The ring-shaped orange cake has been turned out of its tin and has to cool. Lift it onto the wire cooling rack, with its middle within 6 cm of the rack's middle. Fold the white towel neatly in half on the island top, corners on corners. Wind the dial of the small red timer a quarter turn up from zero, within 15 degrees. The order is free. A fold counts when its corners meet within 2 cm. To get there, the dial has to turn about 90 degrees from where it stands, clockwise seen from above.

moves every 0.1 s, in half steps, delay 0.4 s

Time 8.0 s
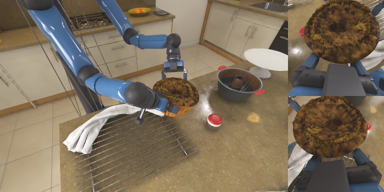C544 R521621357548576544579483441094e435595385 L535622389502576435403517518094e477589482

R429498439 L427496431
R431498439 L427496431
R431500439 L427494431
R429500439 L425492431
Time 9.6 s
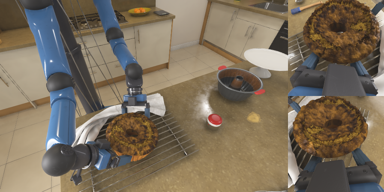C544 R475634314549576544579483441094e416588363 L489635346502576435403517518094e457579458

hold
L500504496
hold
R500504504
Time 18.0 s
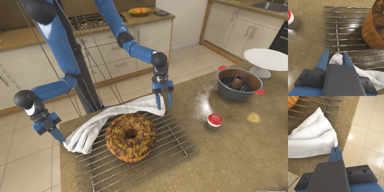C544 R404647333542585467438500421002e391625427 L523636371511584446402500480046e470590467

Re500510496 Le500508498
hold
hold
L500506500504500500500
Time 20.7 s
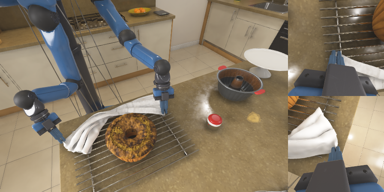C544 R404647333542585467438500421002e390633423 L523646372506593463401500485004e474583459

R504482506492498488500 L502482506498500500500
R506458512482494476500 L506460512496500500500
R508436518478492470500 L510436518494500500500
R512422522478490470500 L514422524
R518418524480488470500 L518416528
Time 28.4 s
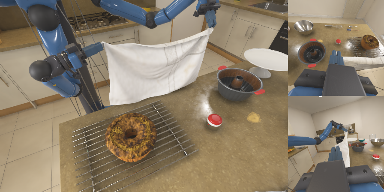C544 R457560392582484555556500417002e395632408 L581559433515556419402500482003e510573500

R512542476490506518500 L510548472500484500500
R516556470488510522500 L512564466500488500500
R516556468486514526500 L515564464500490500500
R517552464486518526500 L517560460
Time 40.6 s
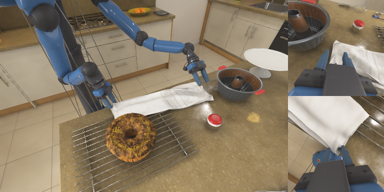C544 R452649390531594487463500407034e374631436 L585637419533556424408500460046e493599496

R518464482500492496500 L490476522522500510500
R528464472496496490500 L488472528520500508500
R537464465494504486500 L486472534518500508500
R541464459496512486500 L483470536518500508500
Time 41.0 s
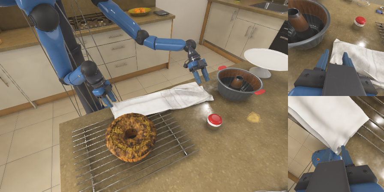C544 R452646390532594489468500405034e377632434 L585635420530565431408501460046e494596495

R537468461496518490500 L484472534518500508500
R530476468496524492500 L488478526518500508500
R520484480498522494500 L494486516512500506500
L496492506
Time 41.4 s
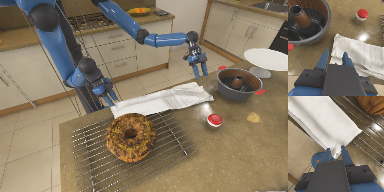C544 R458638384538592488470500404034e385633429 L582630426526577441408501460046e495595494

hold
hold
hold
L500500500502500500500
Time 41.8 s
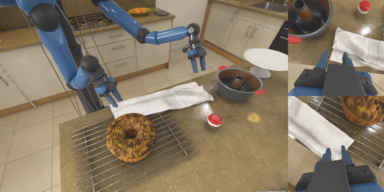C544 R465633377542589480455500411034e392633424 L580625432522585451408500460046e496593494

R504498500500500500540 L500500498502500500486
R522490498500496498540 L502496494500494500500
R546480497498492496540 L502490492498484498500
R570468495496490492540 L504486488498476498500
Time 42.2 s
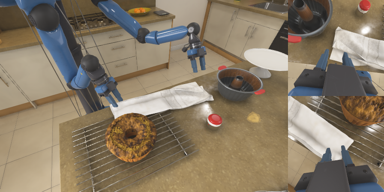C544 R465633377542589479455500411034e392633424 L579625432522585451408500460046e496593494

R588460493496486486540 L506484484498470498500
R596456493496484486529 L506480482498468496500
R596456493498484490500 L504482482498468496500
R594458495500484496500 L504482482498468496500
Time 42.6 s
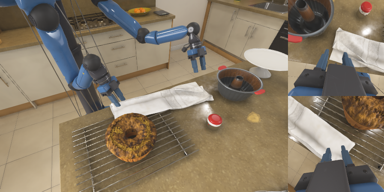C544 R472630376544587480459500409045e399633419 L580623430526584453412501453033e495594492

R594458495500486498500 L504482484498468496500
R594460491500486496500 L504480484498468496500
R594462487500484494500 L504480484498470496500
R594466483500484492500 L504482484498470496500
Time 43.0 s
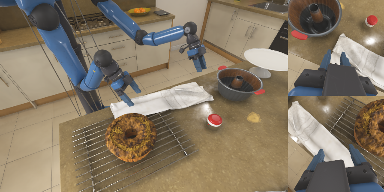C544 R493620375553583484470501405082e416628410 L581619426538583460426502433032e492595488

R594470479498486490500 L504482486498470496500
R594476475498488490500 L502482486498470496500
R594480471498486492500 L502484488498472496500
R596482469498486492500 L502484486498472498500
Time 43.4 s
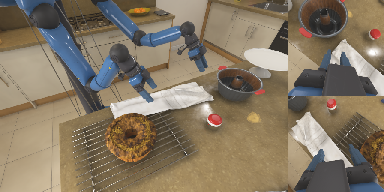C544 R511613373556582490479502402082e429622405 L582616423548581468441502419032e491594484

R596482467498488492500 L504482486498472498500
R595484465498488492500 L502482486498472496500
R594484467498486492500 L502482488498472496500
R594482467498486492500 L500482488498472498500
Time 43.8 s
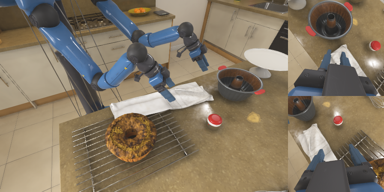C544 R535607366562578496492502400082e445610397 L583612420557579480464502407032e489590478

R590482467498488492500 L500482488498472498500
R576486471498490492500 L500486490500476496500
R556490479498492494500 L500490492500482498500
R528494488 L498494496
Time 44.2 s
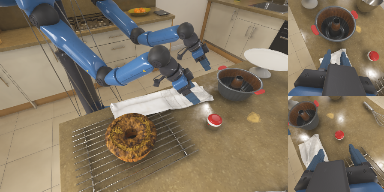C544 R554604360565576501501501400082e454599392 L584609417562578490482501402032e489585473

R506498496500500498500
R498500500
hold
hold
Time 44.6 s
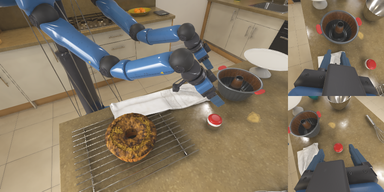C544 R571601354568573506510500400082e464581386 L584606415564577501501501400032e489577468

hold
hold
L500500500
L500500500
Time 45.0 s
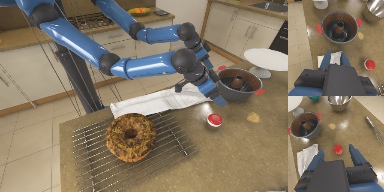C544 R571601354569572506509500400082e463581386 L584605415564577501501501400032e489577468

hold
hold
R500504498 L500502500
R500512498e500514500 L500512500e500512500
R498526500e500530500 L500528500e500528500
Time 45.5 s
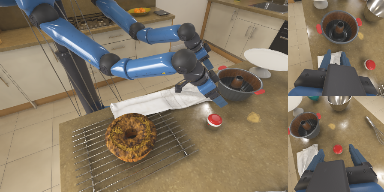C544 R571601354569572506509500400082e463581386 L584606415564577501501501400032e489577468

R498540500e500542500 L500540500e500540500
R500548500e498546500 L500548500e498546500
R500554500e498548502 L500554500e498548500
R500548502e500544500 L500548500e498544500
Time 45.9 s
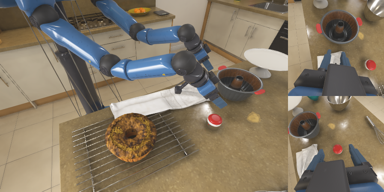C544 R571604354569572506509500400082e463584386 L584609415564577501501501400032e489580468

R500540502e500542500 L498540500e500542500
R500538500e500542500 L498540500e500542500
R498542500e500544500 L498542500e500544500
R500542500e500544500 L500542500e500544500
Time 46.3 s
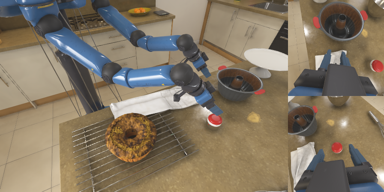C544 R571614353569572506509500400082e463592386 L584619415564577501501501400032e489587468

R500542500e500544500 L500542500e500544500
R500542500e500544500 L500544502e500544500
R498538500e500542500 L500538502e500542500
R498528500e502536500 L500526500e500536498
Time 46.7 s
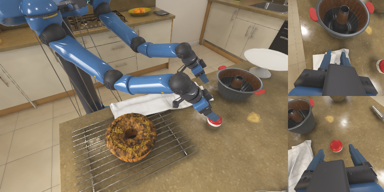C544 R571624354569572506509500400082e463602386 L584628415564577501501501400032e489597468

R500512500 L498512500
L498502500
hold
hold
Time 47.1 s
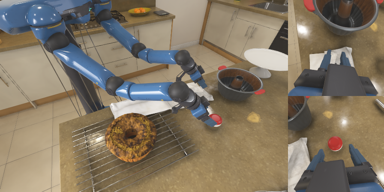C544 R571633353569572506509500400082e463613386 L584638415564577501501501400032e489608468

hold
L502508502
L504514502
L508520502500498500500
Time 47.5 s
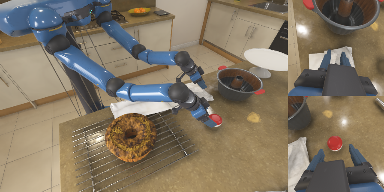C544 R571633353569572506509500400082e463613386 L584638415564577501501501400032e489609468

L510524502
L510526502498500498500
L508526502
L506522504
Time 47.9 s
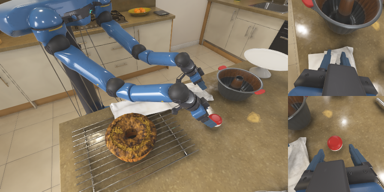C544 R572633353569572506509500400082e463613386 L584640415564577501501501400032e489609468

L506516504
L504508502500498500500
hold
hold
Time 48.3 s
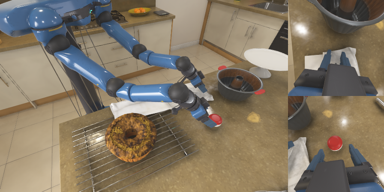C544 R571633353569572506509500400082e463613386 L587646415564576501501500400032e490609469

hold
hold
L500500500500500500490
L498500500500500500490
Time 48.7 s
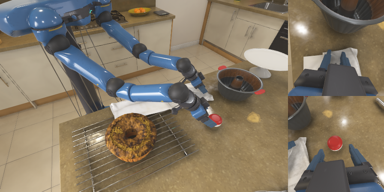C544 R571633353569572506509500400082e463613386 L587648415564576501502500400032e491608469

L498498500500500500490
L500500500
L500500500500500500490
L500500500500500500490
L500500500500500500494
L500498500500500500494
L500500500500500500494
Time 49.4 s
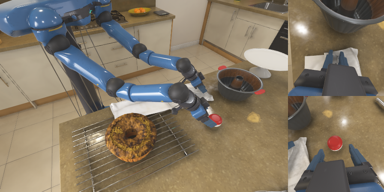C544 R571633353569572506509500400082e463613386 L587648415564576501502500400015e491608469

hold
L500500502500500500495
hold
hold
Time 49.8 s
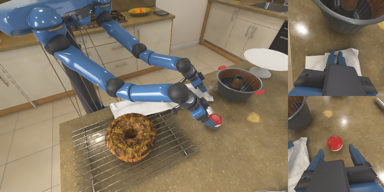C544 R571633353569572506509500400082e463613386 L587647415564576501502500400012e491607469

hold
hold
hold
hold
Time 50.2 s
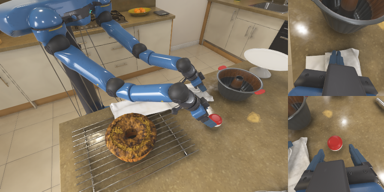C544 R571633353569572506509500400082e463613386 L587647416564576501502500400003e491608469

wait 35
L498492504
L496484510
L496476518500498500500
L496472524500494500500
L492476532500492500500
L489482538500490500500
L489490542500488500500
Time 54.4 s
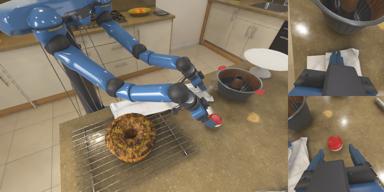C544 R571633353569572506509500400082e463613386 L587646416564577501502500400003e490610469

L489496542500488500500
L489504538500488500500
L489508536500488500500
L492512534500490500500
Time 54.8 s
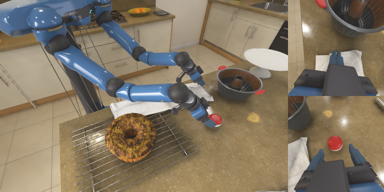C544 R571633353569572506509500400082e463613386 L585641424564577505509500400003e489616473

L492514532502492500500
L494516526502492500500
L494518518500494500500
L496516512500496500500
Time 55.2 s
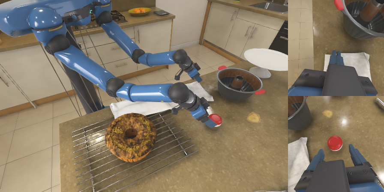C544 R571633353569572506509500400082e463613386 L583641432564577510516499401003e488621475

L498512508
hold
L498502500
hold
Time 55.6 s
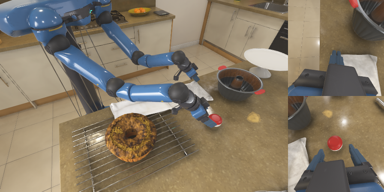C544 R571633353569572506509500400082e463613386 L581646438563577514522500402003e486626478

hold
L500498500
hold
L500498502
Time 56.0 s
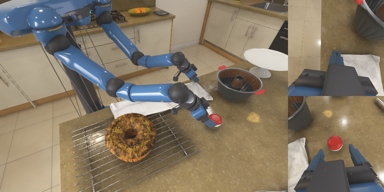C544 R571633353569572506509500400082e463613386 L581647438563577514522500403003e486626478

hold
hold
L500498500
hold
hold
hold
L498498500500500500533
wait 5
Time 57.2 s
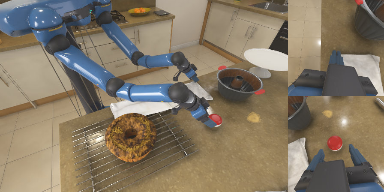C544 R571633353569572506509500400082e463613386 L581646438563577514522500402003e486626478

L500494502
L498486502
L494474502500502500500
L490464502500508500500
